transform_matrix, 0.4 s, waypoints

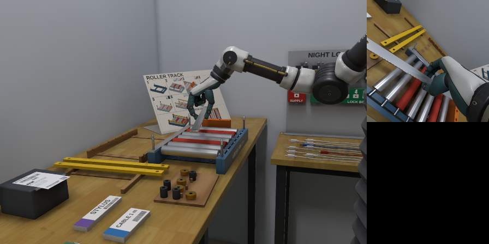R 546 -447 152, 2 -1 -100, 100 3 2, 18, tips 15 30 124, 24 63 125, 5 63 125, -10 42 56, -22 42 51. Base. Camera 386 626 380, 20 -95 -22, -98 -19 -4
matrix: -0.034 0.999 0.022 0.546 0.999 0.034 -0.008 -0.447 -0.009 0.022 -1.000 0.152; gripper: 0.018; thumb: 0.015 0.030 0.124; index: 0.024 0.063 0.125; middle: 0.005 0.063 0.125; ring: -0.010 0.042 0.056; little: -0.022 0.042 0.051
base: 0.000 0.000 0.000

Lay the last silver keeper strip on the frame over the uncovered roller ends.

matrix: -0.040 0.999 0.016 0.546 0.999 0.040 -0.001 -0.448 -0.002 0.016 -1.000 0.151; gripper: 0.004; thumb: 0.017 0.053 0.115; index: 0.021 0.051 0.121; middle: 0.005 0.051 0.120
base: -0.018 0.045 -0.153
